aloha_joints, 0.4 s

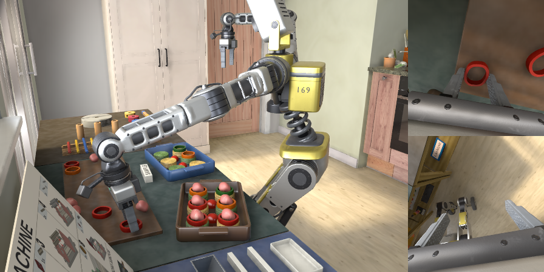R joints -10 128 28 110 -50 90 -147, 349 -308 311, 0 0 -100, 0 -100 0, 110. L joints 71 80 -93 32 -73 86 -1, 260 712 31, -12 -13 -98, 75 -66 0, 45. Torso joints 351. Base. Camera -219 1364 502, 37 -88 -30, -92 -38 -2
[1.241, 1.393, -1.624, 0.553, -1.278, 1.503, -0.020, 0.41, -0.171, 2.227, 0.492, 1.928, -0.877, 1.565, -2.562, 1.00, 0.351, 0.000, 0.000, 0.000]

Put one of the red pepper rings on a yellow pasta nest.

[1.365, 1.553, -1.575, 0.881, -1.415, 1.576, 0.125, 0.41, -0.171, 2.227, 0.492, 1.928, -0.877, 1.565, -2.562, 1.00, 0.351, 0.000, 0.000, 0.000]
